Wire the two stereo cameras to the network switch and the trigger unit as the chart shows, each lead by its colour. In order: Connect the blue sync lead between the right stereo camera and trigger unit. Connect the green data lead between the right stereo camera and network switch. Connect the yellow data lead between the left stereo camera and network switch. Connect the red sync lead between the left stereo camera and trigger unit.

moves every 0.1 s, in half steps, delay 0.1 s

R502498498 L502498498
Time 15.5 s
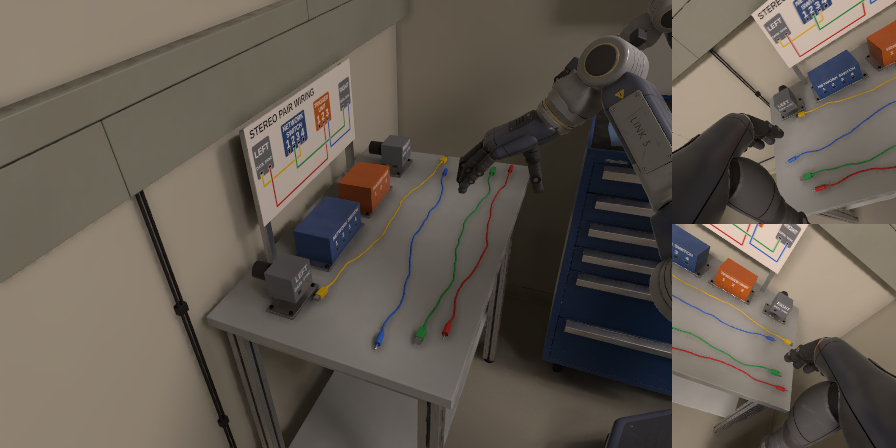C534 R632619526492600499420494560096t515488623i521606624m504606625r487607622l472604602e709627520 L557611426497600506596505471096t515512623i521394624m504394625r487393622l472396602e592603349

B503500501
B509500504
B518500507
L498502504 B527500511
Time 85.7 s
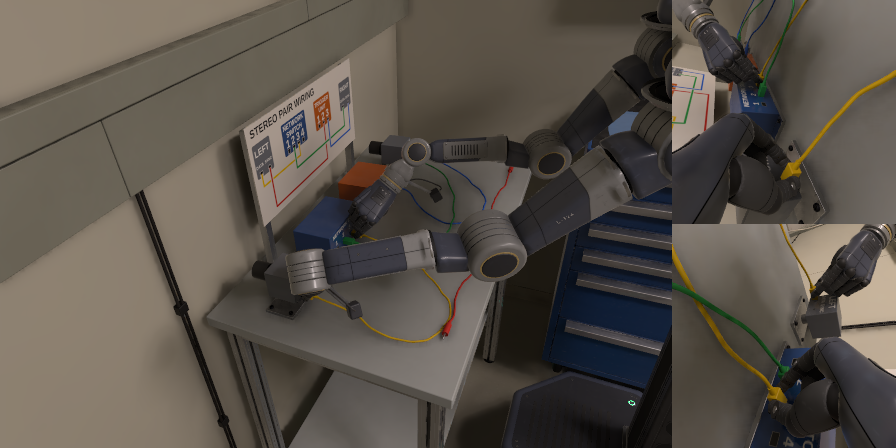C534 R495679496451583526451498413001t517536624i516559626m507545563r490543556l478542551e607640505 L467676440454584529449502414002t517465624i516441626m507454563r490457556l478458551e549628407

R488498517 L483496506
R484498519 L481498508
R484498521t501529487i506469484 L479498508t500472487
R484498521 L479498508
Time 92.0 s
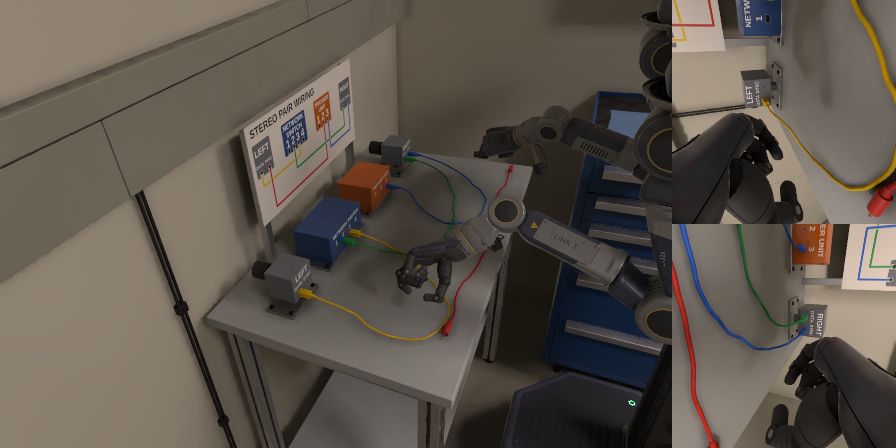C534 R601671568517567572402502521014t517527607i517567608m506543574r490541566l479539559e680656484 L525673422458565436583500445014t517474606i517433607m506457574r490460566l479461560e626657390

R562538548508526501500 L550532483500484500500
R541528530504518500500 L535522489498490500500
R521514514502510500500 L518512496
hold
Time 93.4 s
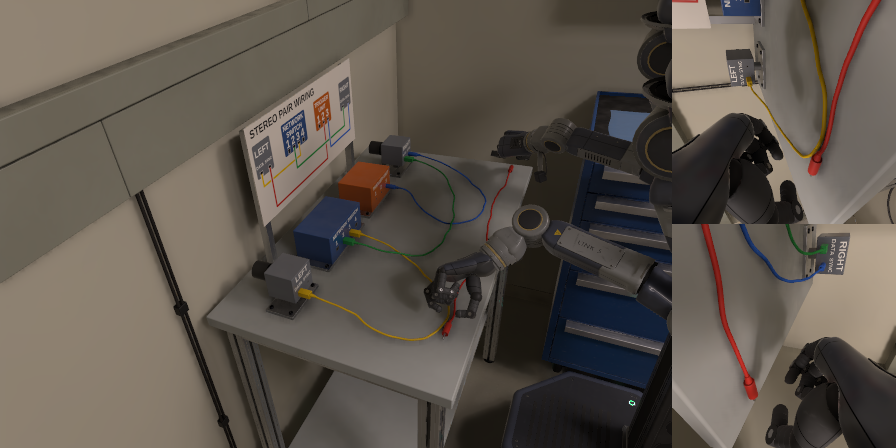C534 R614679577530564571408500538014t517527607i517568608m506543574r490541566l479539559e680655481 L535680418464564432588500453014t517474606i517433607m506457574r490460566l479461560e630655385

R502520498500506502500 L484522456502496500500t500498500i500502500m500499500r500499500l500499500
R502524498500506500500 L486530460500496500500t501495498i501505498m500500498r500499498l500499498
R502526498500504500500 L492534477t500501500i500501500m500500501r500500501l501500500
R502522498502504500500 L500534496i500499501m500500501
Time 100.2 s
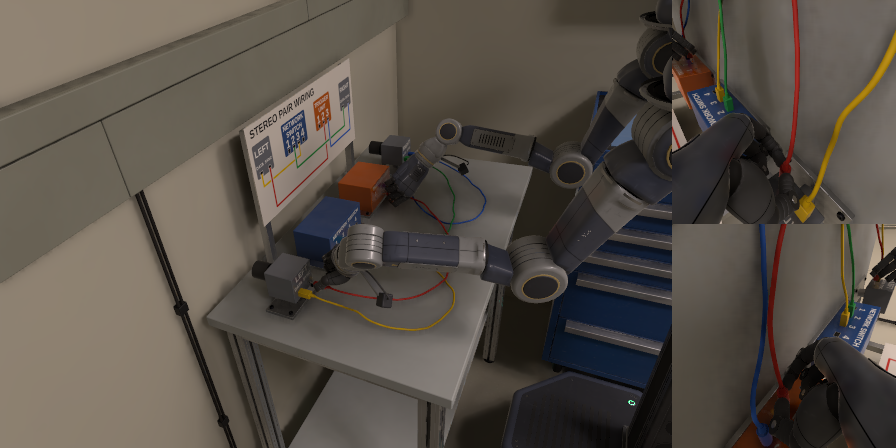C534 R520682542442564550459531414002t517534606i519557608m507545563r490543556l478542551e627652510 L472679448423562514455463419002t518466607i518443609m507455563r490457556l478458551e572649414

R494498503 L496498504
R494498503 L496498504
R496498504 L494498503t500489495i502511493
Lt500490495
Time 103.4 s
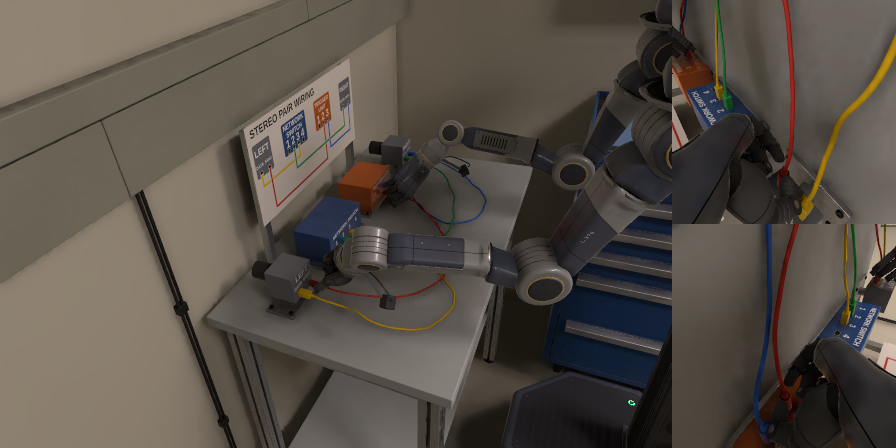C534 R520682542440561552458531415009t518530606i518564607m507544573r490539564l479539558e628653509 L473679447421560513458462417008t518469606i518436608m507456574r490461564l479462558e574650413

Rr500500502l500500502 Lr500499501
Rl500500501 Lr500499501l500499501
Rr500501501 Lr500499501
Rr500501501
Rt500505500i501495500 Lt500496500i501505500
R504500500
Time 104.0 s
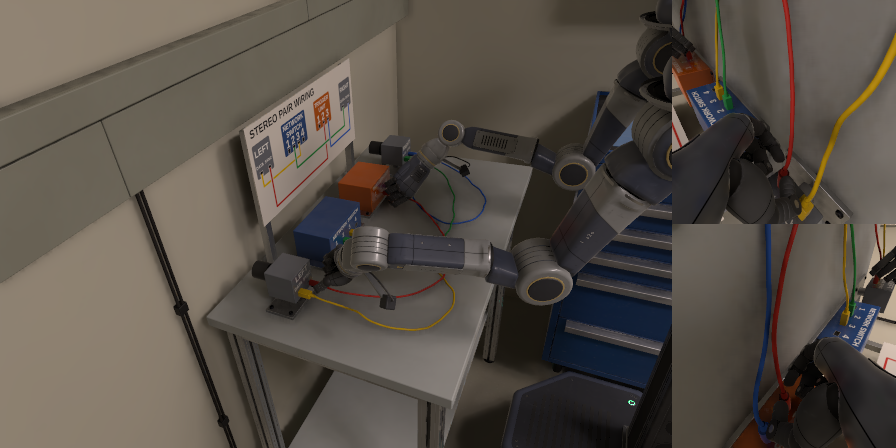C534 R520682542441561552458531415007t518531606i518563608m507544574r490540566l479539560e628653509 L473679447421560513458462417007t518469606i518437608m507456574r490460566l478461559e574650413

L502496500i500505500
Ri500495500 Lt500498500i500505500
L502498500
Rt500501500 Lt499498500
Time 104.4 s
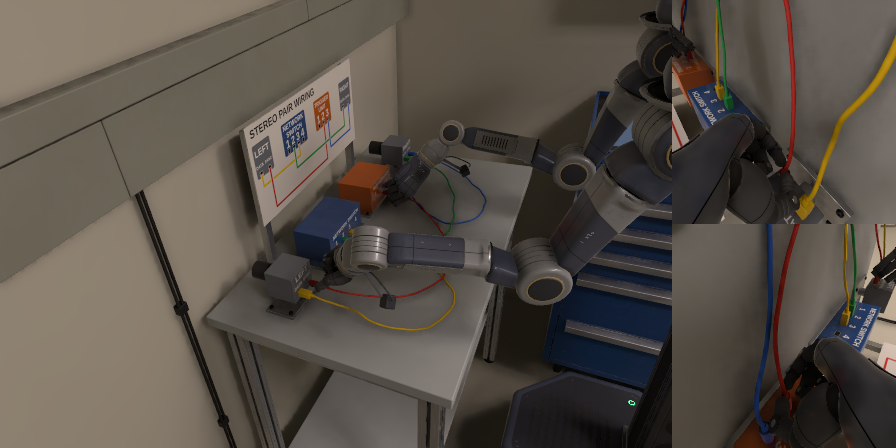C534 R521682542440561552458531415000t518535606i518557608m507544574r490540566l479539560e628653509 L473679447421560513458462417000t518464606i518444608m507456574r490460566l478461559e574650413

Rt500502500 Lt499498500
Rt500501500 Lt500498500
Rt500502498i501496498m500500499r500500499l500500499 Lt501500499i501503498
Rt500504496i501493496m500500497r500500497l501500497 Lt501497497i501506496m500500497r500500497l501500498
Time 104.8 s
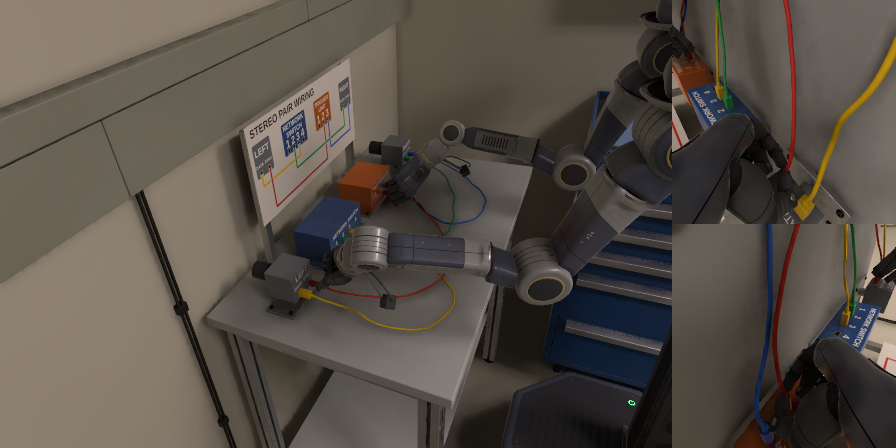C534 R521682542440561552458531415000t518536606i519556608m507544574r490540566l479539559e628653508 L473679447421560513458462417000t518463606i519444608m507456574r490460566l478461559e574650413

Rt500503497i501495497 Lt501494497i502509496
Ri501495498m500500497r500500497 Lt500495498i501506498m500500497r500500497l501499497
Rt500504499m500500497r500500497l501500497 Lm500500497r500500497
Rm500500497 Li500506497m500500497l500500498
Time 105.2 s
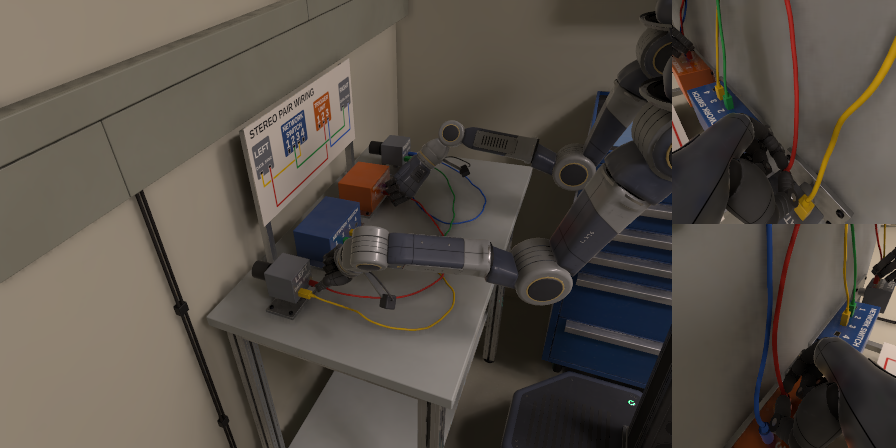C534 R521682542440561552458531415000t518536605i519555608m507544570r490540562l479539556e628653509 L473679447421560513458463417000t518464606i519446608m507456570r490460562l479460556e574650413

R500498500m500500497r500500497 L500498502t500496498i500505498m500500497r500500497l500500498
R496498504t500503499m500500497r500500497l500501498 L496498504t500497498i500504498m500500497r500500497l500500498
R489498505m500500497r499501498 L491496507t500498499r499499498l500499498
R485498509 L487498509i500503499r499499500l500499500
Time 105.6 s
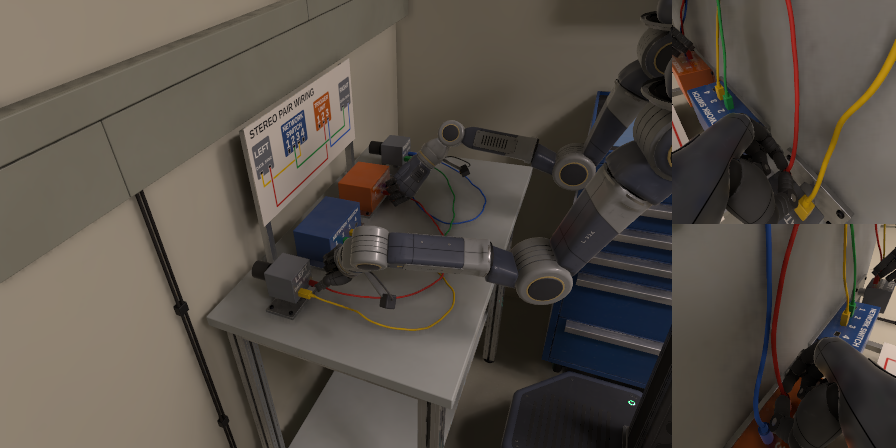C534 R520682542441562552458531415000t518536606i519555608m507544566r491540559l479540553e628653509 L473679447421560513458463417000t518464606i519446608m507456567r490460559l479460554e573650414

R481496510t500504498m500501498r499501499l500501499 L483500510i500502499m500500502r500499502l500500501
R479496512t500505498i501495498r500501498 L481498512i500503499
R479498514t499507498i501494498m500501498l500501499 L479498514t499497499
R479500514t499509497i501492497l500501499 L477500514t499495499i501505499m500500499r500500499
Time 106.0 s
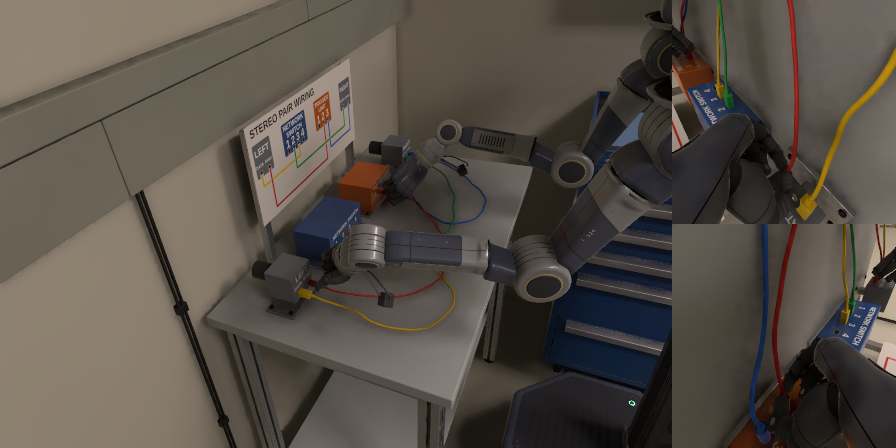C534 R518682542441562551458531415000t520535605i519555607m507545564r490541557l479541552e625651510 L471679448421560513458463417000t519465605i519446607m507456568r490459561l478460555e572648414

Rr500501499 Li501505498m500500497r499499497l500499498
Rt499509496i501491496 L483500508t499493498i501506498
R481498514r500501499l500500499 Lm500500497r500499497l500499498
Lm500499498r500499498l500499498
Rr499501499 Lm500499498r500499498
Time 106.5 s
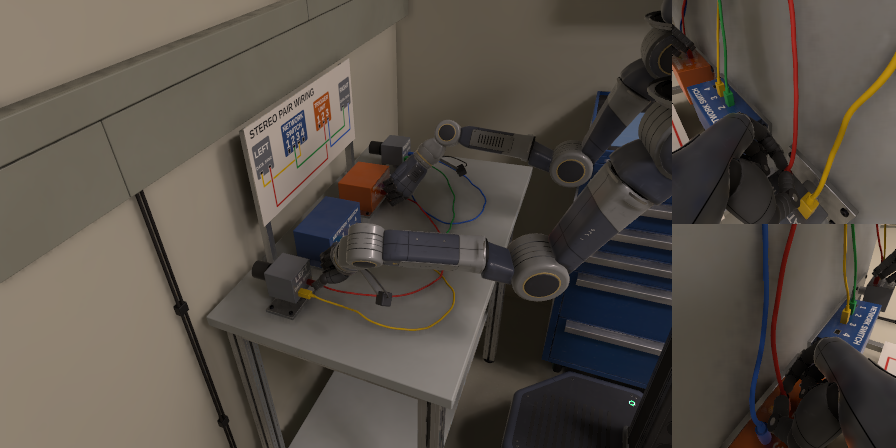C534 R518682542441562551458531415000t520535605i519555606m507545563r490542556l478542551e625651510 L471679449421560513458463417000t519465605i519446607m507456564r490458557l478458552e571648414

R489496511t499508497i501493497m500500501r500501500l500500501 L487502507t499497499i500503499m500500499r500500499l501500500
R499496506t498502500i500500499m500500503r500499502l500500503 L498502500t500500501i500501500m500501501r500501501l500501501
R504498502t498495501i499508501m500497507r500498505l501498506 L504500498t500502500i500499500
R504498502t498493502i499511501m500497508r500498509l501498507 L504500498t500504501i500497500
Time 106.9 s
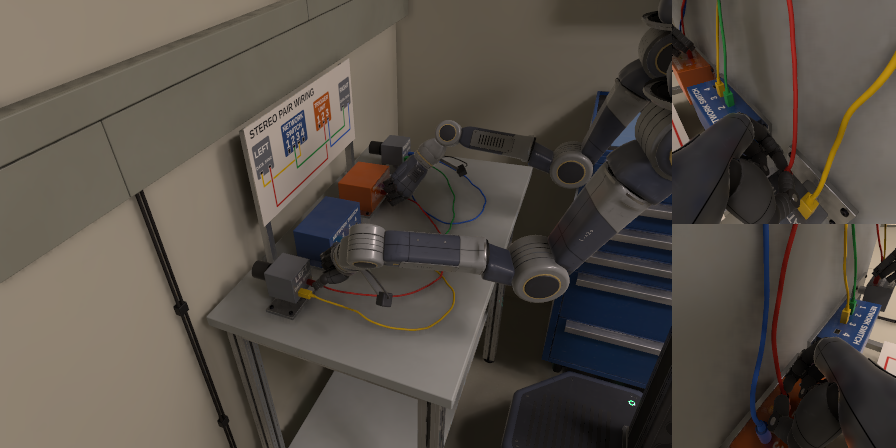C534 R519682543441561552458531415000t519536605i519556606m507544566r490542558l478541554e627652509 L471679449421560513458462417000t519465605i519446607m507456564r490458557l478459552e573649414

R511490495t498491503i498512502m499499507 L510494497t500505501i499495500
R522478482t499494501i499506501m499501505l500499503 L525482494t499508501i498488501m500500503r500500502l501500502
R537466473500502500500t500498499i500501500r500500502 L541470494t499505501m500500506r500500504l501501504
R549454470498504502500t500500499 L555458495502498498500t499502500m500500506r500501503
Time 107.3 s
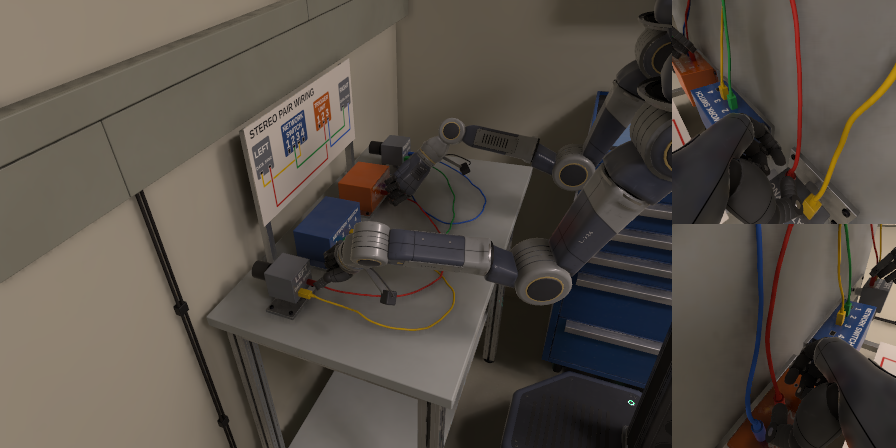C534 R524677539441561552457530415013t518527606i517567608m506543574r490540566l478539559e630654508 L477674447421560513458463417012t518473606i517435607m507457569r490458560l478460555e576651413

R560444485490514501500 L564450500507488493500m499500506r500500502l500500503
R569436512482528502500 L570442509515474487500t499499500r500500502l500500502
R577434535476536504500 L569438516522464482500r500500502
R580434550472542503500 L568440520526458478500m500500501r500500502l500500502
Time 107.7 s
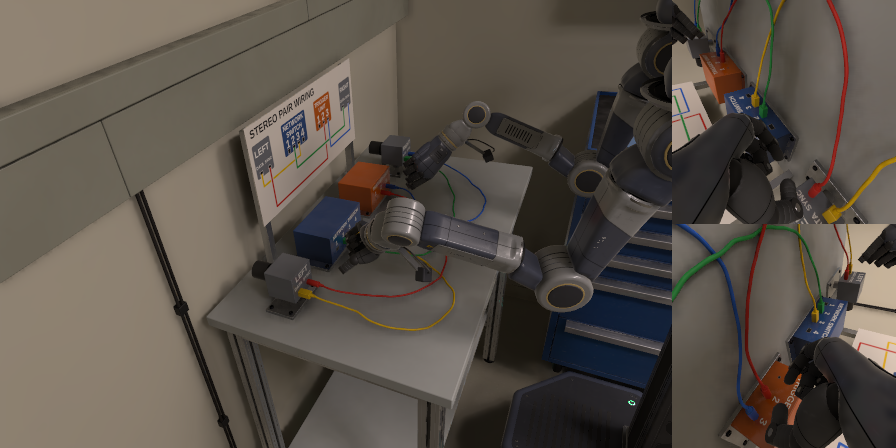C534 R540663542451568554438517423012t517528606i518566608m506543574r490540566l478539559e638657505 L493662449426567505474478406012t517472606i517434608m506457573r490459563l478460557e585655413

R577436553470544503500 L564442522526456476500r500500502
R572440549472540503500 L560444520524458478500r500500502l500500501
R561450540476534502500 L551454515522464482500l501501501
R543464530484526501500 L537468512515474485500r500501501
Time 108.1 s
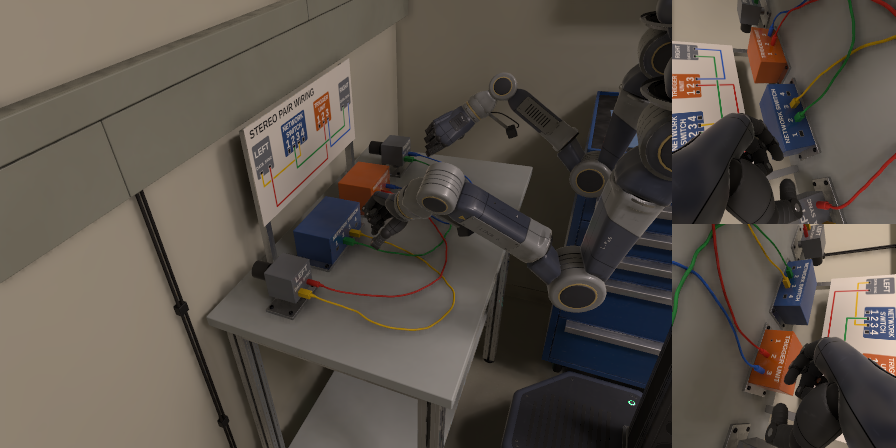C534 R555651552464577552419502441012t517528606i518566608m506543574r490540566l478539559e639657506 L505651453437577497501497400012t517472606i517434608m506457574r490459565l478460559e591657414

R526478519490516501500 L520480506509486491500r500501501
L508492503
L502498500502498500500
hold
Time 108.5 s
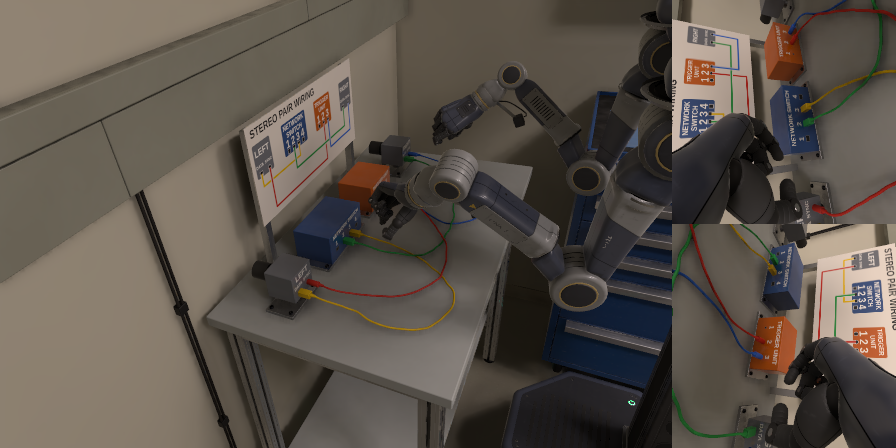C534 R557650554466579551416500445012t517528606i518566608m506543574r490540566l478539559e638657506 L507650454439579496506500400012t517472606i517434608m506457574r490460566l479461559e592657415

hold
hold
R502498500
hold
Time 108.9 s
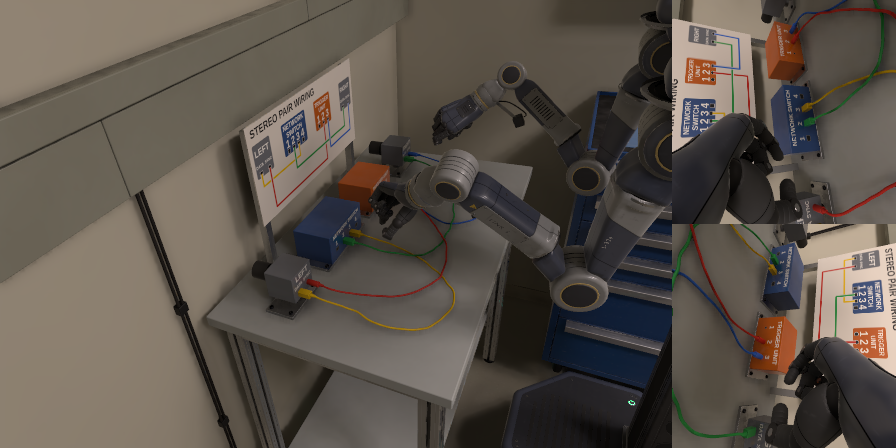C534 R557649554466579551416500445012t517528606i518566608m506543574r490540566l478539559e638657506 L507650454439579497506500400012t517472606i517434608m506457574r490460566l479461559e592657415

hold
hold
hold
L502498498
